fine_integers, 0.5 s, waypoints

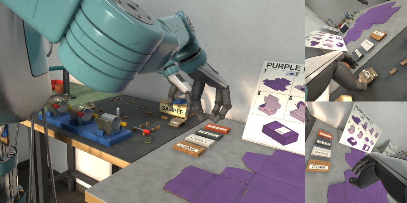R 523 -117 148, 0 0 -100, 100 0 0, 17, tips 15 31 124, 21 63 126, 4 63 126. L 582 215 62, -1 2 -100, -64 77 2, 57, tips 15 -11 124, 23 -83 125, 7 -83 125. Base. Camera 229 -661 335, 26 93 -25, 97 -25 6
52299,-11742,14784,22154,22254,-45,1702,1481,3121,12397,2142,6308,12567,441,6339,12554,58199,21466,6173,10706,-29472,-354,5750,1541,-1075,12444,2342,-8350,12549,652,-8298,12542,0,0,0

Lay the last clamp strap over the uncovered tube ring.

52300,-11758,14770,22156,22253,-49,1724,1496,3106,12398,2134,6311,12531,438,6336,12561,58200,21727,3279,10728,-29479,-369,5788,1556,-1037,12445,2339,-8372,12549,652,-8312,12541,-3,-7,-2
